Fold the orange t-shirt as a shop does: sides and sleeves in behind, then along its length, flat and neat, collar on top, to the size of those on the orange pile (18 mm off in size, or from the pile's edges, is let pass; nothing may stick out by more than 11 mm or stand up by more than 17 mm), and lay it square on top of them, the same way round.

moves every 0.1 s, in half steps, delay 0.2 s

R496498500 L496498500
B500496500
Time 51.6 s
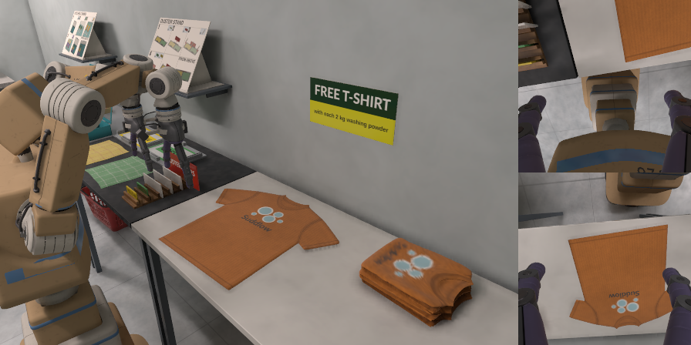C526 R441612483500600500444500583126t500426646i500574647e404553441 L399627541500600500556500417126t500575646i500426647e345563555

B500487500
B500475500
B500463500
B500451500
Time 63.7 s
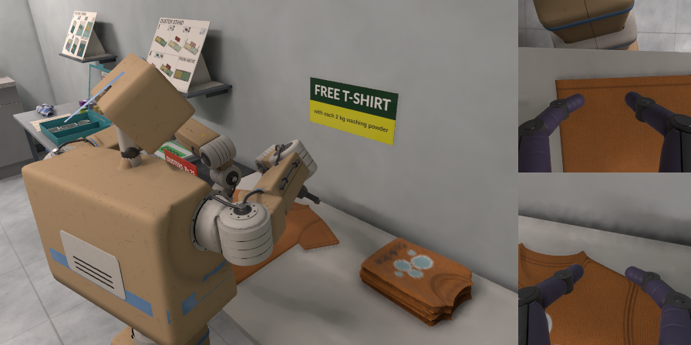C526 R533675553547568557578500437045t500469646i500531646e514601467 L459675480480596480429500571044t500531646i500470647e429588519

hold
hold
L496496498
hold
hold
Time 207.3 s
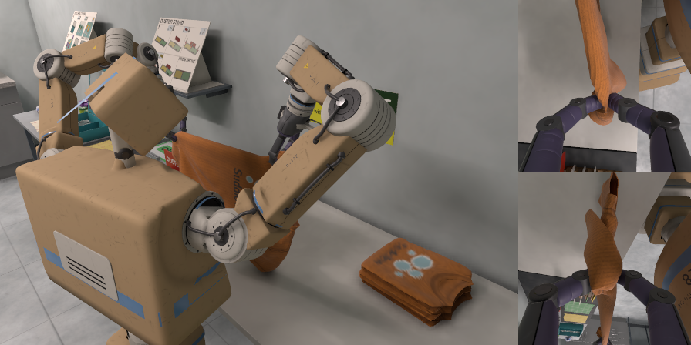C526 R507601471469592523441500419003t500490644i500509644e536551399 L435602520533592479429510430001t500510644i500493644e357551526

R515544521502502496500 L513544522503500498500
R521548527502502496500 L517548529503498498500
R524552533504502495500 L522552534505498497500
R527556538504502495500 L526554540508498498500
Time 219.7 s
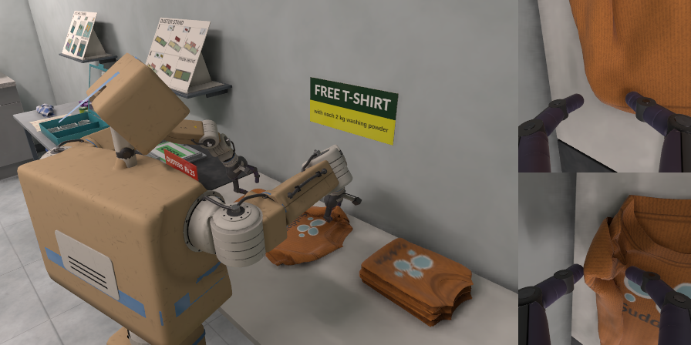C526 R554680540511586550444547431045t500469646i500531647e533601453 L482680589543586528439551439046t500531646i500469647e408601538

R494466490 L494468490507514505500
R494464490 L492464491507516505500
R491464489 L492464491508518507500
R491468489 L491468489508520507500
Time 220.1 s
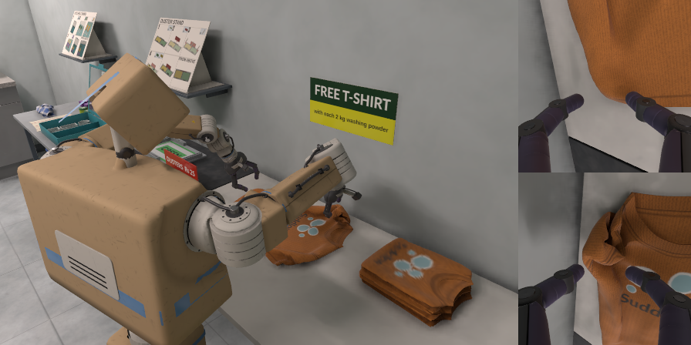C526 R553675539511586550444547431045t500469646i500531647e534597451 L482675588542586529433551447046t500531646i500469647e406596539

R493472488 L491474489508520507500
R493478488 L490478490508518507500e497498502
R493482488498500501500 L490482490509518508500e495502503
R494482485 L489482488510522510500
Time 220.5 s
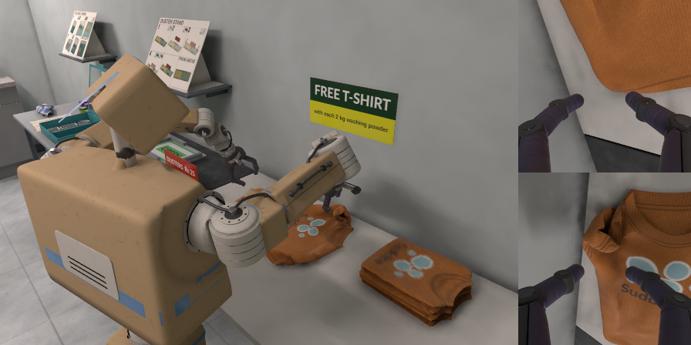C526 R552669538511586550445547431045t500469646i500531647e536592449 L480669586542586528424551460046t500531646i500469647e404591540

R493482483497500502500 L486482487509524511500
R493482481496500500500 L486482487509524511500
R493484481494500501500 L483484487508524514500
R492484479494498501500 L481484488509526516500
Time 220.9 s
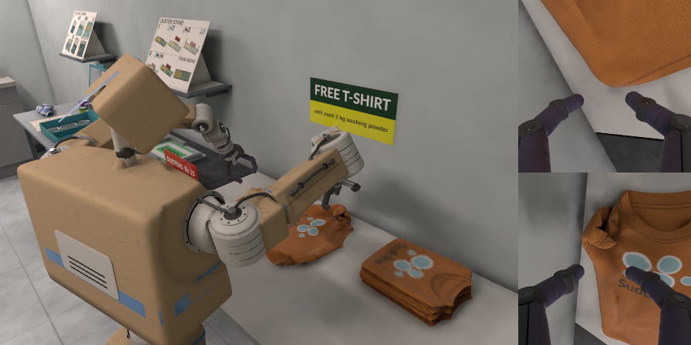C526 R551666535510587549444545431045t500469646i500531647e537589447 L478666584541587528415547476046t500531646i500469647e402588540

R494484478495498503500 L480484486510528517500e504492495
R493484476493498504500 L480484486510528517500
R493486476492498502500 L480486486507528517500
R493486476492498502500 L479486484506530518500e508492493
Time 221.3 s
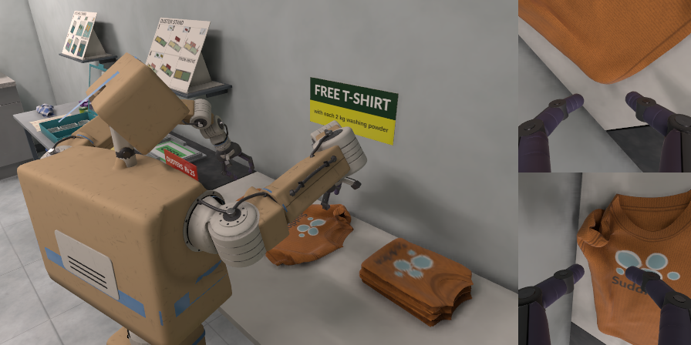C526 R550663531509589545444542429045t500469646i500531647e538586445 L475663582536589527408538497046t500531646i500469647e401584540

R493488476492500502500 L478486485507532519500
R495488475492500502500 L478488485507532519500
R495486475490498503500 L479488484507534519500
R495488475490498503500 L480490486506532518500e510498494
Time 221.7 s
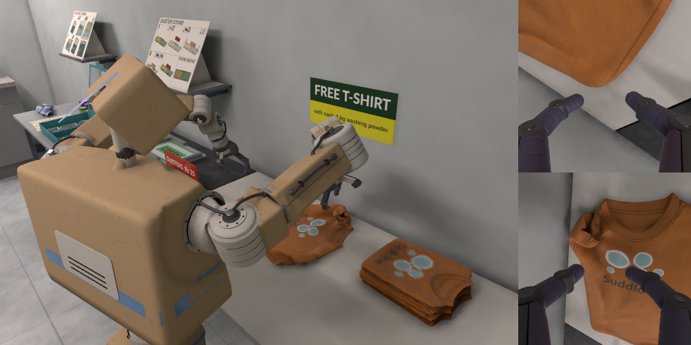C526 R549661526507591540444537426045t500469646i500531647e538584444 L471661580530592524405526520046t500531646i500469647e401581539

R493490476490498503500 L480490486505532516500
R493492476492498502500 L480492486505532516500
R493492476492500502500 L482492485505534516500
R493494476492500502500 L483494482503534517500e510502494
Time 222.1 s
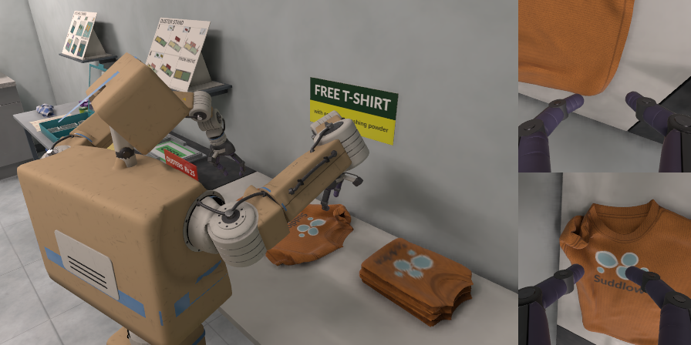C526 R548659522504594535444531423045t500469646i500531647e538581443 L467660577524595521410513542046t500531646i500469647e401579538

R492494479493500504500 L484494484502534515500
R493496481493498504500 L485496486503532512500
R493496481492498502500 L486496487502532511500e508504498
R493496481494500501500 L486498485502532511500
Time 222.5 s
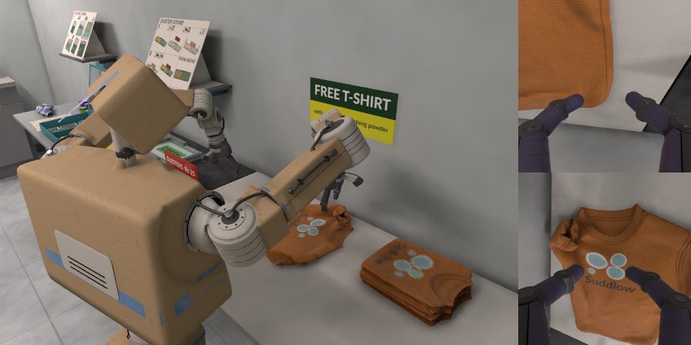C526 R547659517502595530444526421045t500469646i500531647e538580442 L464659574519596518423503564046t500531646i500469647e402577537

R493498481494500501500 L486498485502534511500
R494498482495500503500 L489498485502534511500
R493498483495500503500 L489498485500532512500
R493498483495500503500 L489498485499532510500e511510498
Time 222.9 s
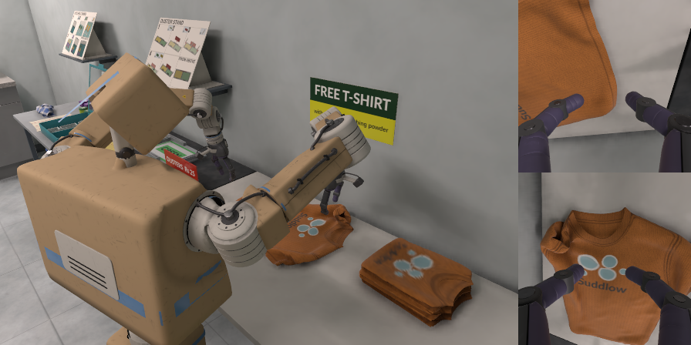C526 R546659514501597525444521420045t500469646i500531647e538579442 L461659572516598516441496580046t500531646i500469647e402576536

R493498481492500502500 L487498486501532509500e507508500
R492500482492500502500 L486500487501532509500
R493500483495500503500 L487500486501534509500
R493500483495500503500 L489500485499534510500e510508497
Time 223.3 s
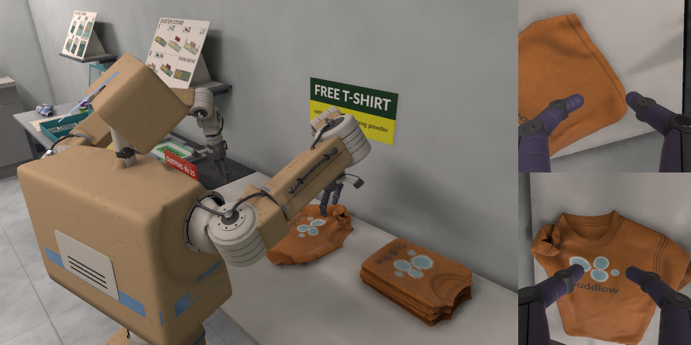C526 R545659510498598521443517419045t500469646i500531647e538578441 L459659569512598513461493592046t500531646i500469647e402576536

R494500482494498501500 L489500485498534508500
R494500485494498501500 L489502485498532508500
R493500483495500503500 L487502486500534507500
R493500483495500503500 L489502485500534507500e508508498
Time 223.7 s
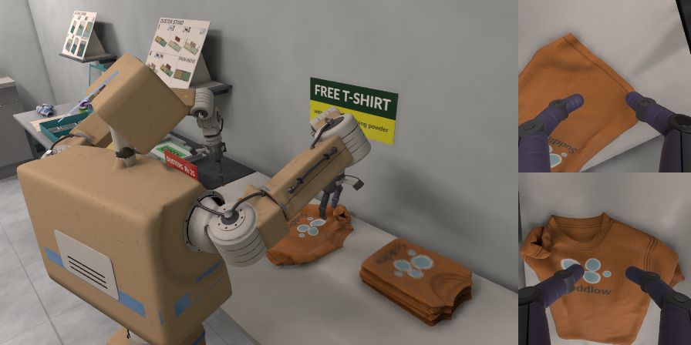C526 R544660507497598517444512418045t500469646i500531647e538578441 L457659567509599509486492599046t500531646i500469647e403576535

R494502482494500501500 L490502487497534506500
R494504485494500501500 L490502487497534506500
R494504485495500503500 L490502487497534506500
R494504485495500503500 L489504488497534506500
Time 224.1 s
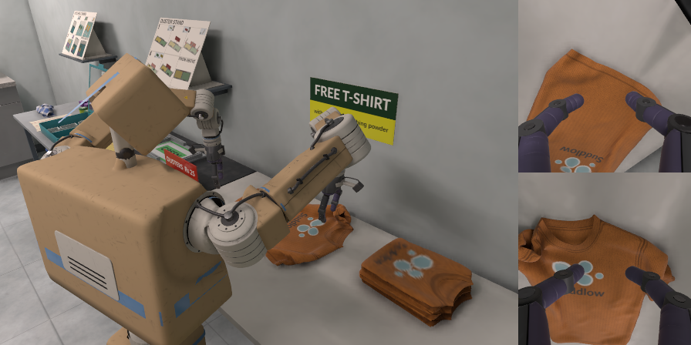C526 R543660504495599513444508418045t500469646i500531647e538578441 L456660564505600506511493599046t500531646i500469647e403576535

R494504485494500501500 L489504488496534505500e508512502
R494504485494500501500 L490506487498534504500
R494506485495500503500 L490508487498534504500
R494508485495500503500 L490508487496534505500
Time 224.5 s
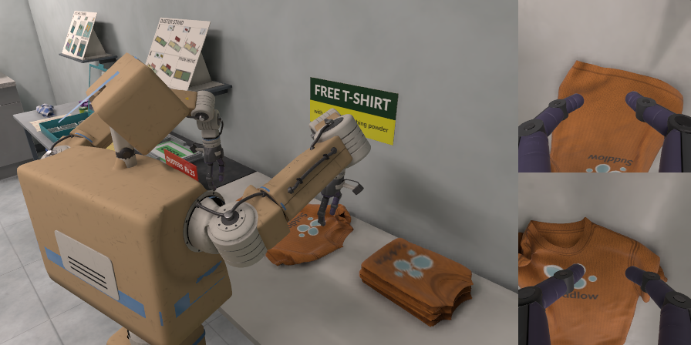C526 R543662502494599509444504417045t500469646i500531647e538578442 L454662562503600503535496593046t500531646i500469647e404576535

R495506487495500503500 L491506489495530503500e510516501
R495502491 L493502492497518502500
hold
hold
